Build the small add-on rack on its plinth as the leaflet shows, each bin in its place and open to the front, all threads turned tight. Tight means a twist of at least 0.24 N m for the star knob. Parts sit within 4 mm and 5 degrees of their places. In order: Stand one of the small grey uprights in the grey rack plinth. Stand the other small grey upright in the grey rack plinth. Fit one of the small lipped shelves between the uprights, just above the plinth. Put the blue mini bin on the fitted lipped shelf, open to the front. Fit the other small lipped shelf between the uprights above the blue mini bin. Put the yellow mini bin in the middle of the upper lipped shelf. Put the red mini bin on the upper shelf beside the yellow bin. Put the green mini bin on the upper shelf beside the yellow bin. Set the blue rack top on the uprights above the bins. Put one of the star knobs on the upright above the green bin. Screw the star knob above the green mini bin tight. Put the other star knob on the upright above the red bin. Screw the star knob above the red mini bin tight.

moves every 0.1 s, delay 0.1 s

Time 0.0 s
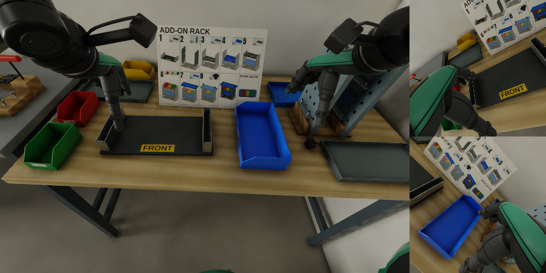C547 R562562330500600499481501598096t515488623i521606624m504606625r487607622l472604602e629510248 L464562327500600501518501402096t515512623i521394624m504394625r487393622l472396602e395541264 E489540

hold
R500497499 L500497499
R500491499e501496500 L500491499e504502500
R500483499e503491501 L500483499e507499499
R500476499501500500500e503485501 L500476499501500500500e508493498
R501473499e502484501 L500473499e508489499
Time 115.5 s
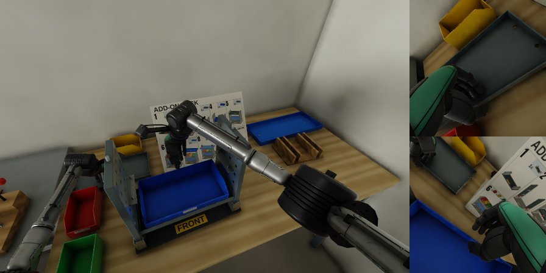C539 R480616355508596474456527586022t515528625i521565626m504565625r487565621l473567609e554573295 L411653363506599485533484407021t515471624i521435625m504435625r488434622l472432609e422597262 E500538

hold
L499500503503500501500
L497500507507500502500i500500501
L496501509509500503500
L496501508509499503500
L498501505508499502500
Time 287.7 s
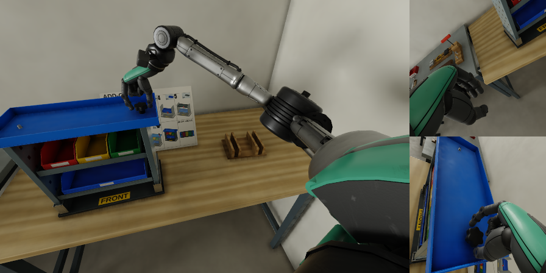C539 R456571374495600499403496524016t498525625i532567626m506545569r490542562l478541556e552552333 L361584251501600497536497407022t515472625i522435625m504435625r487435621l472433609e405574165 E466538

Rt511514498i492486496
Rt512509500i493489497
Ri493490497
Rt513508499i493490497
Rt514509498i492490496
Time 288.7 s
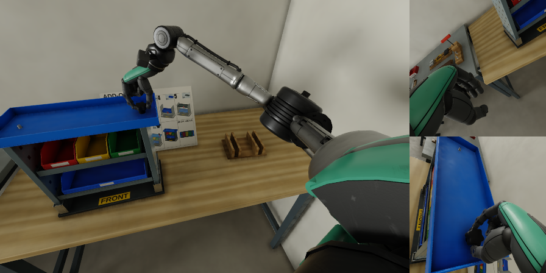C539 R456571374495600499403495524017t508524625i520567626m506545569r490542562l478541556e552552333 L361584251501600497536497407022t515472625i522435625m504435625r487435621l472433609e405574165 E466538

Rt505501499i497501499
Rt503498500i499504500
Rt501497500i499504500
Rt497498500i504503500
Rt489500500i511500500
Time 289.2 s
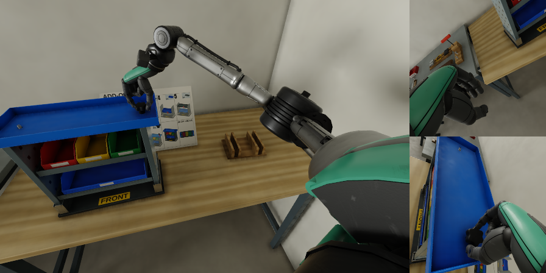C539 R456571374495600499403495524022t516521625i515572626m507545569r490542562l478541556e552552333 L361584251501600497536497407022t515472625i522435625m504435625r487435621l472433609e405574165 E466538

Rt483505500i516495500
Rt483508500i515492500
Rt491510499i507491499
Rt502512499i499489498
Rt510514499i493487497
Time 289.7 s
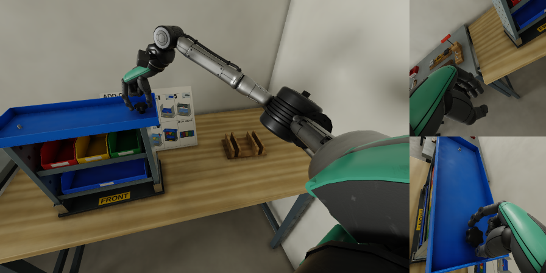C539 R456571374495600499403496524014t496526625i533565625m506545569r490542562l478541556e552552333 L361584251501600497536497407022t515472625i522435625m504435625r487435621l472433609e405574165 E466538

Rt511513499i493487497
Rt512509499i493490497
Rt513508499
Rt513508498i492490496
Rt514510498i492490496
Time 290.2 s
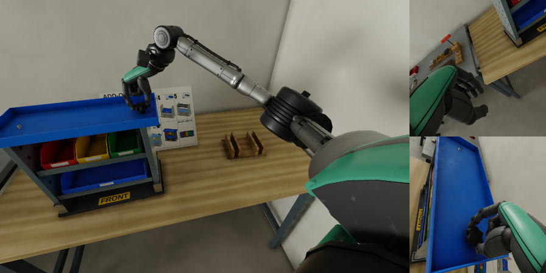C539 R456571374495600499403495524009t500529624i530563626m506545569r490542562l478541556e552552333 L361584251501600497536497407022t515472625i522435625m504435625r487435621l472433609e405574165 E466538

Rt514511497i491490496
Rt514513497i492489496
Rt513514496i493488496
Rt512515496
hold
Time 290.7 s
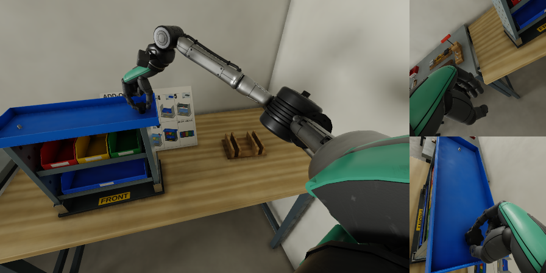C539 R456571374495600499403495524018t510524625i518568626m506545569r490542562l478541556e552552333 L361584251501600497536497407022t515472625i522435625m504435625r487435621l472433609e405574165 E466538

Rt503499499i498503500
Rt501496499i498505500
Rt499497500i501505500
Rt493499500i508502500
Rt485503500i514497500
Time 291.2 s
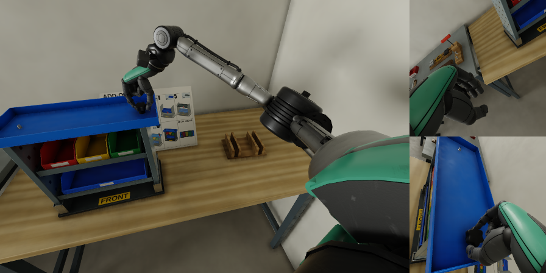C539 R456571373495600499403495524023t515520624i515572625m507545569r490542562l478541556e552552333 L361584251501600497536497407022t515472625i522435625m504435625r487435621l472433609e405574166 E466538

Rt482507500i516493500
Rt488509500i511491500
Rt498511500i503490499
Rt507513499i495487497
Rt511514498i492486496
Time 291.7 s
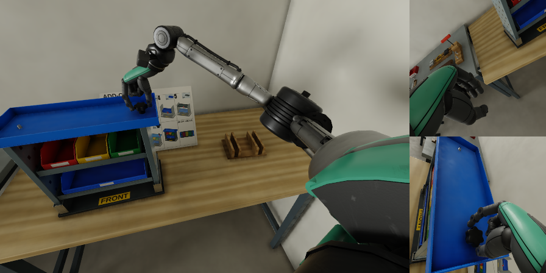C539 R456571374495600499403496524011t496529624i533563625m506545569r490542562l478541556e552552333 L361584251501600497536497407022t515472625i522435625m504435625r487435621l472433609e405574165 E466538

Rt513509500i493489497
Rt513509500i493490497
Rt513509499i493490496
R500500499t513510498i492490496
Rt513511497i491489496
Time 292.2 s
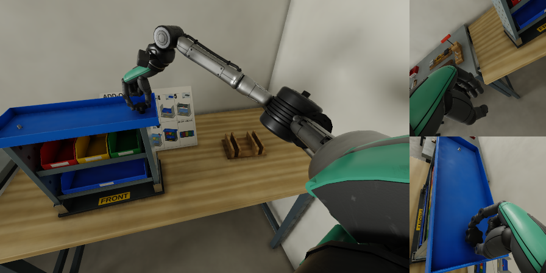C539 R456571374495600499403495524011t501528625i530563626m506545569r490542562l478541556e552552333 L361584251501600497536497407022t515472625i522435625m504435625r487435621l472433609e405574165 E466538

Rt514512497i491489496
Rt514513496i493488496
Rt513515496i495487496
Ri497486496
Rt504500500i497501500
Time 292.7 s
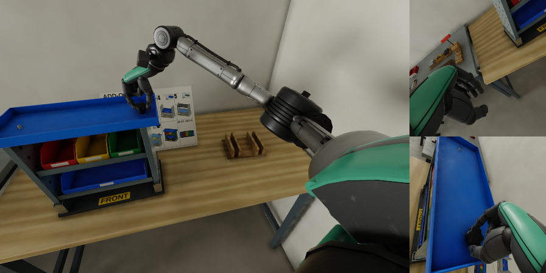C539 R456571374495600499403495524018t512523625i518568626m506545569r490542562l478541556e552552333 L361584251501600497536497407022t515472625i522435625m504435625r487435621l472433609e405574165 E466538

Rt502497499i498504500
Rt501496499i499505500
Rt496498500i505503500
Rt488501500i512499500
Rt483506500i517494500
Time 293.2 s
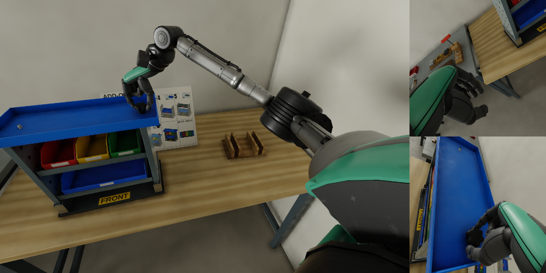C539 R456571373495600499403496524024t515520624i516573626m506545569r490542562l478541556e552552333 L361584251501600497536497407022t515472625i522435625m504435625r487435621l472433609e405574166 E466538

Rt484509500i514492500
Rt493510500i506491499
Rt503513499i497489498
R500500500t510515499i492486497
Rt513510500
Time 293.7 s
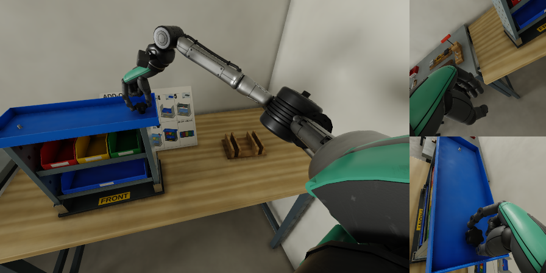C539 R456571373495600499403496524010t496529624i533563625m506545569r490542562l478541556e552552333 L361584251501600497536497407022t515472625i522435625m504435625r487435621l472433609e405574165 E466538

Rt513509500i493489497
Rt513510499i493489496
Rt513511498i492489496
Rt514511497i492489495
Rt514512496i491489495
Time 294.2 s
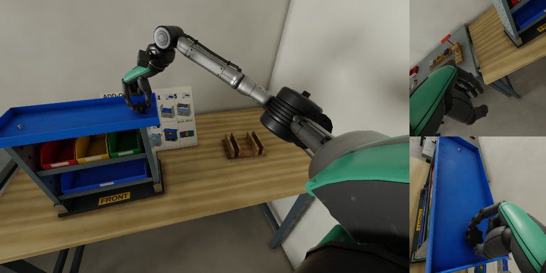C539 R456571373495600499403495524013t502527625i529565626m506545569r490542562l478541556e552552333 L361584251501600497536497407022t515472625i522435625m504435625r487435621l472433609e405574165 E466538

Rt514513496i492488495
Rt513515496i493487496
Rt512516496
Rt506501500i496501500
Rt505498500i498503500
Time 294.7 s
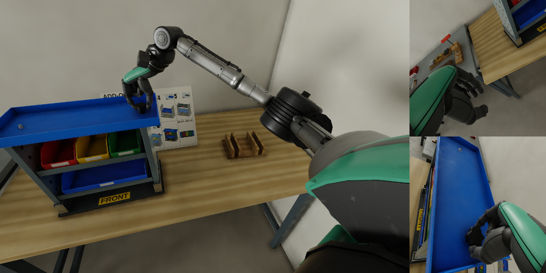C539 R456571373495600499403495524019t511523624i516568625m506545569r490542562l478541556e552552333 L361584251501600497536497407022t515472625i522435625m504435625r487435621l472433609e405574165 E466538

R501499500500501500500t505497500i498505500
Rt501498500i502503500
Rt492500500i509500500
Rt484504500i515496500
Rt483508500i516492500
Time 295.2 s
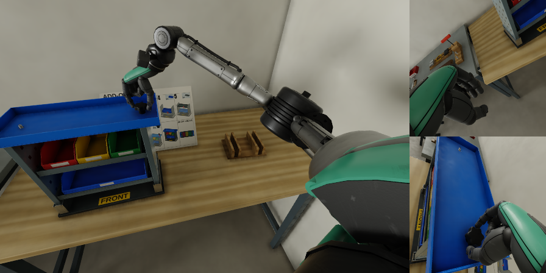C539 R456571373495600499403495525024t512520624i518573626m506545569r490542562l478541556e552552333 L361584251501600497536497407022t515472625i522435625m504435625r487435621l472433609e405574165 E466538

R500500500t490509499i510491499
Rt500511499i501490498
Rt508514499i494487497
Rt510515498i491485496
Rt512511500i492487497
Rt512511499i492488496
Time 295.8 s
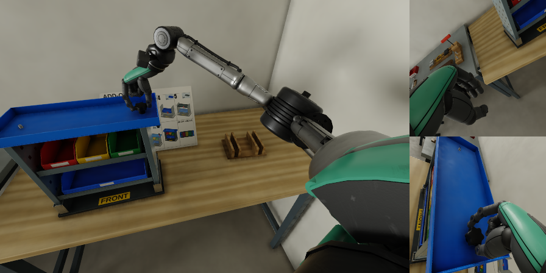C539 R456571373495600499403495525011t498528624i532564625m506545569r490542562l478541556e552552333 L361584251501600497536497407022t515472625i522435625m504435625r487435621l472433609e405574165 E466538

Rt513511499i492488496
Rt514511498i491488496
Rt515512497i491489496
Rt516512497i492488496
Rt516513497i493488496
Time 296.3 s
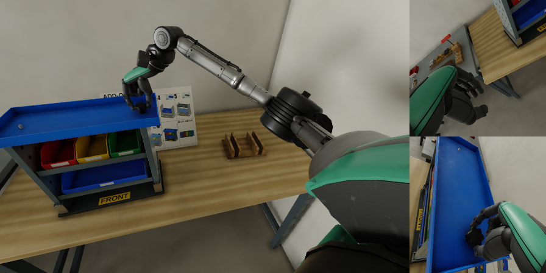C539 R456571373495600499403495524014t502526624i525566626m506545569r490542562l478541556e552552333 L361584251501600497536497407022t515472625i522435625m504435625r487435621l472433609e405574165 E466538

Rt515514497i494487496
Rt514515496
Rt509512497i498490497
Rt509503499i499499499
Rt508496500i498505500
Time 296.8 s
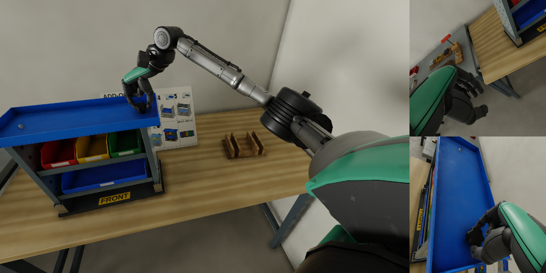C539 R456571373495600499403496524018t508523624i516567626m506545569r490542562l478541556e552552333 L361584251501600497536497407022t515472625i522435625m504435625r487435621l472433609e406574165 E466538

Ri499505500
hold
Rt500499500i501502500
Rt498499500
Rt500501500i499500500
Rt500500501i499500500m500499502r500499501
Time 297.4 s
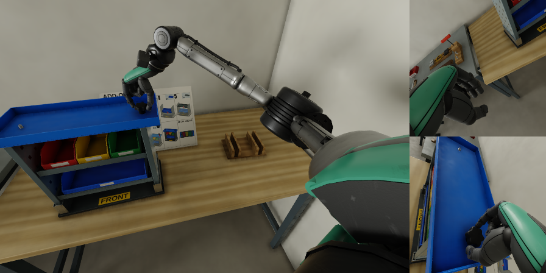C539 R456571373495600499403495525025t515519624i515573626m506545569r490542562l478541556e552552333 L361584251501600497536497407022t515472625i522435625m504435625r487435621l472433609e405574165 E466538

Rm500499505r499500502l500500502
Ri501500500m500500502
Rt500497500i501504500m500500502r500500502
Rm500500502l500499501
hold
Rr500499501l501499501
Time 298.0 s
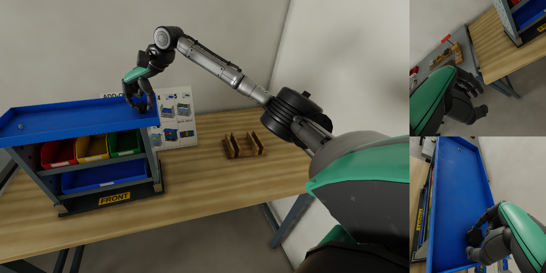C539 R456571373495600499403495525028t515517625i515577626m507544573r490541564l478540558e552552333 L361584251501600497536497407022t515472625i522435625m504435625r487435621l472433609e405574165 E466538

R500499500500498500500
R500499500500493498500r500499501
R500498499500490497500
R499498499500489497500r500500501
R499499499500491497500
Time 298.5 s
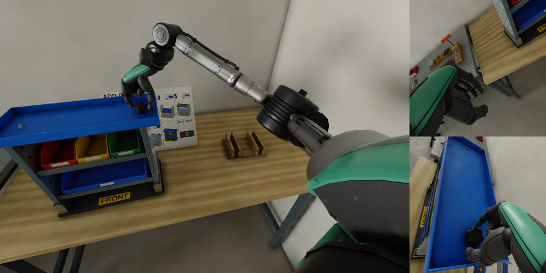C539 R456570373498600499401498515029t515517624i515577626m507544574r490540566l479539559e550552333 L361584251501600497536497407022t515472625i522435625m504435625r487435621l472433609e405574165 E466538

R500499500
hold
hold
hold
Rt500505500i500495500
hold
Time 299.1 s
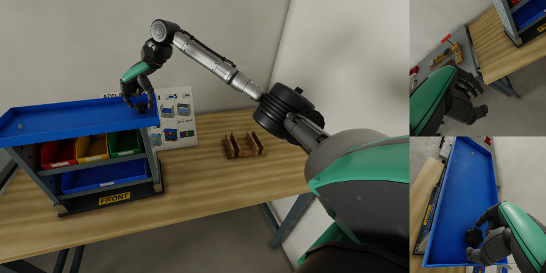C539 R456570373500600499400500509029t515517624i515577626m507544574r490540566l479539559e547550334 L361584251501600497536497407022t515472625i522435625m504435625r487435621l472433609e405574165 E466538

Rt500505500i500495500
Rt500504500i500494500
Rt500504500i500494500
Rt500504500i500494500
Rt501512497i501487497m500500499r500500499
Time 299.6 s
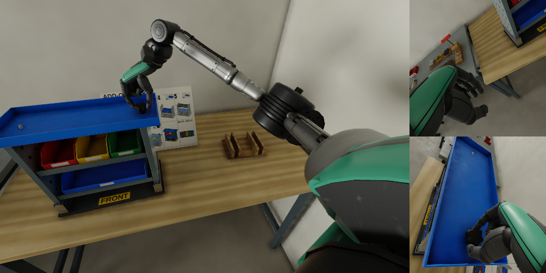C539 R456570373500600499400500509019t515523625i515570626m507544574r490540566l479539559e547550333 L361584251501600497536497407022t515472625i522435625m504435625r487435621l472433609e405574165 E466538

Rt502529490i504472489m500500497r500500497l500500498
Rt505542481i507459479
Rt505542481m500500497r500500497l501500497
Rt505543480i508459478m500500497r500500497
Ri507458478m500500497r500500497l501501498
Rm500500497r500500497l500500498
hold
